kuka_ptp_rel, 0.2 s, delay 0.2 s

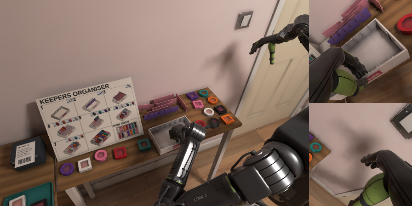R joints 72 65 -33 114 -107 102 -144, 451 -333 1077, 0 0 -100, 100 0 0, 96, tips 15 -12 123, 21 106 124, 4 106 125, -13 107 122, -28 104 102. L joints 24 53 -36 135 33 -84 48, 396 203 822, -1 0 -100, -99 15 1, 3, tips 15 -38 124, 24 -55 126, 6 -56 126, -10 -43 56, -22 -42 51. Torso joints 354. Base. Camera -24 613 1621, 61 -39 -69, -54 -84 -1

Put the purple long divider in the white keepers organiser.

R: PTP_REL {A1 0.01, A2 -0.06, A3 -0.05, A4 -0.09, A5 -0.06, A6 -0.01, A7 -0.04}
L: PTP_REL {A1 0.04, A2 -0.04, A3 -0.02, A4 -0.09, A5 0.02, A6 0.02, A7 -0.04}
L: GRIP(10.6)
L: SET_thumb({thumb_x 0.1, thumb_y 5.1, thumb_z 0.3})
L: SET_index({index_x 0.1, index_y -4.8, index_z 0.3})
L: SET_middle({middle_x -0.5, middle_y -5.2, middle_z 0.6})
